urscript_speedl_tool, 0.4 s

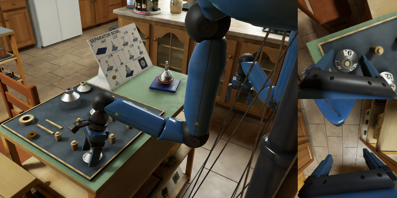R 486 701 1134, 0 100 -2, -93 1 37, 94. L -206 667 679, -27 95 -14, -45 0 89, 81. Base. Camera 1579, 1 53 85, 100 -2 0

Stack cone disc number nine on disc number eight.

speedl(in_tool([0.000, 0.000, 0.000, 0.00, 0.00, 0.00]), a=5) # right
rq_move(0) # right
speedl(in_tool([0.000, 0.000, 0.000, 0.00, 0.00, 0.00]), a=5) # left
rq_move(90) # left
set_base([0.000, 0.000, 0.000])
